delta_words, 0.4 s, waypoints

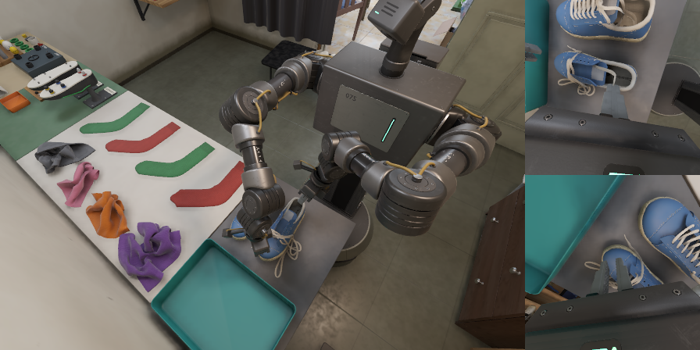R -47 806 266, 0 100 0, -30 0 95, 14. L 107 772 415, -35 93 -6, 60 27 75, 0. Base. Camera 920, -4 83 56, 100 4 0

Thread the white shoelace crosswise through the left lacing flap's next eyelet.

R left 40 down 47 away 12 ccw 22 L left 3 up 46 near 68 tipnear 9 cw 10 tipright 2 open 1 B500500500
